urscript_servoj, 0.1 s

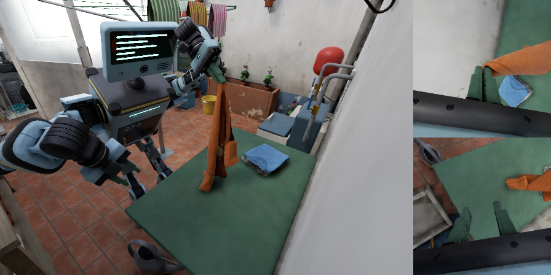R joints 135 53 -76 82 -61 95 -143, 561 -276 1005, 0 50 -87, 0 87 50, 38. L joints 160 16 -77 78 -107 95 -31, 609 66 1232, 78 -1 -63, -63 1 -78, 3. Torso joints 281. Base. Camera 995 -416 1409, -57 62 -55, 72 69 3
servoj([2.3608, 0.9219, -1.3323, 1.4352, -1.0654, 1.6658, -2.4950]) # right
rq_move(167) # right
servoj([2.7861, 0.2800, -1.3361, 1.3588, -1.8636, 1.6563, -0.5455]) # left
rq_move(248) # left
set_torso([0.281])
set_base([0.000, 0.000, 0.0000])

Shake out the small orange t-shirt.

servoj([2.3613, 0.9239, -1.3319, 1.4390, -1.0651, 1.6653, -2.4929]) # right
servoj([2.7869, 0.2811, -1.3357, 1.3618, -1.8635, 1.6577, -0.5435]) # left
rq_move(242) # left
set_base([0.003, 0.000, 0.0000])
